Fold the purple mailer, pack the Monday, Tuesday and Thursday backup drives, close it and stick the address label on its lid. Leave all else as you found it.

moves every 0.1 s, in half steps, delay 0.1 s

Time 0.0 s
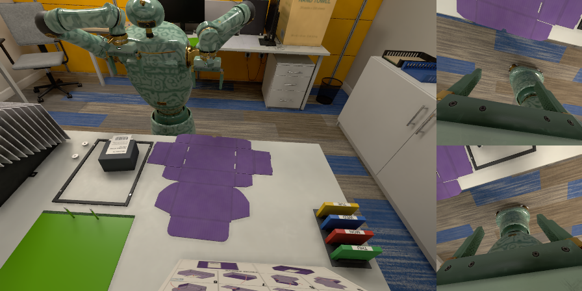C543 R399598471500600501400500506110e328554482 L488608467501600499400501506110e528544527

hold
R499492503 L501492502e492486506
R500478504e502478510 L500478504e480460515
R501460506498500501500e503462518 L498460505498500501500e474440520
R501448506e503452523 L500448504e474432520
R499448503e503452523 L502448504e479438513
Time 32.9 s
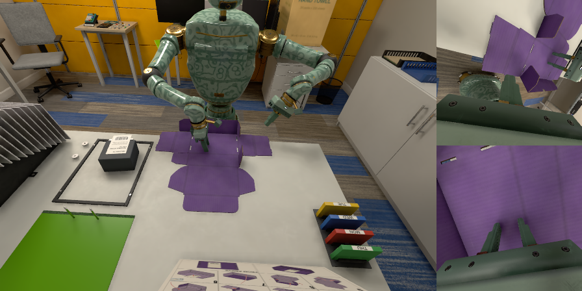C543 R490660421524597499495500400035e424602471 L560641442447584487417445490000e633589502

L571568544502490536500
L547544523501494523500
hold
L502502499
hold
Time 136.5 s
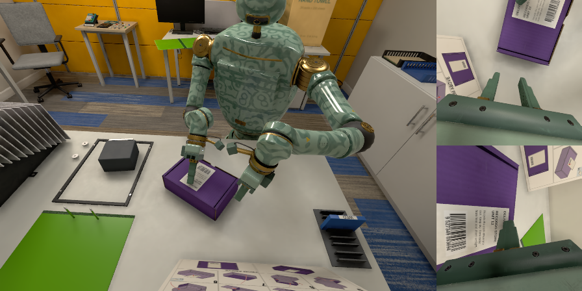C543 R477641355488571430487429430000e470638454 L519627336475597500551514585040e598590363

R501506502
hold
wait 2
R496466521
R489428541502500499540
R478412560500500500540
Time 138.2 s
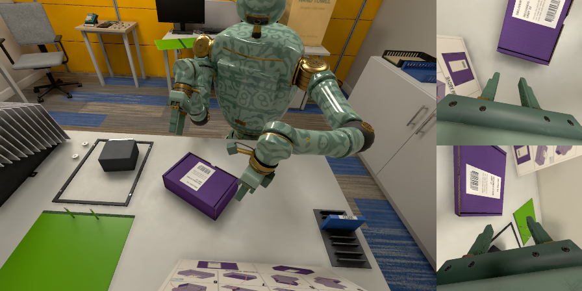C543 R464610384487571431487429430070e479637450 L519627336475597500551513585040e598590363

hold
hold
hold
hold
hold
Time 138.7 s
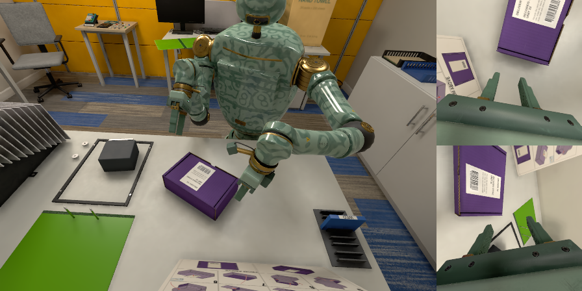C543 R464610384487571431487429430070e479637450 L519626336475597500551514585040e598590363

hold
hold
hold
hold
hold
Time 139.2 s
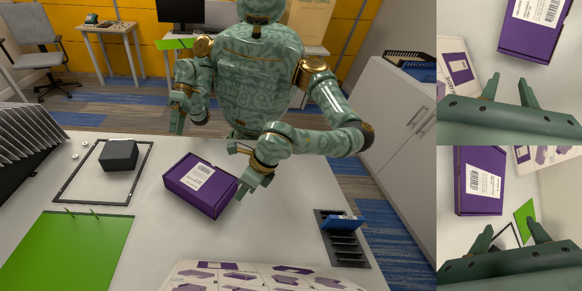C543 R464610384487571431487429430070e479637450 L519626336475597500551514585040e598590363

done
